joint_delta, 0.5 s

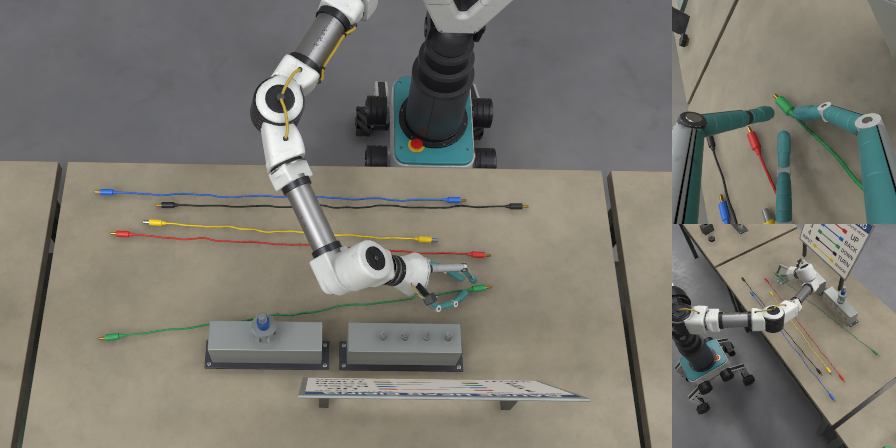R joints 94 35 -102 62 -34 67 -92, 678 -8 30, -14 76 -63, 11 -62 -77, 24, tips 0 -19 199, 16 9 199, -16 9 199. Torso joints 219. Base. Camera 1345 -297 1703, -43 1 -90, -2 100 2

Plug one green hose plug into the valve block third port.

R483483502497494473500501t500500500i500500500m500500500 B500500500
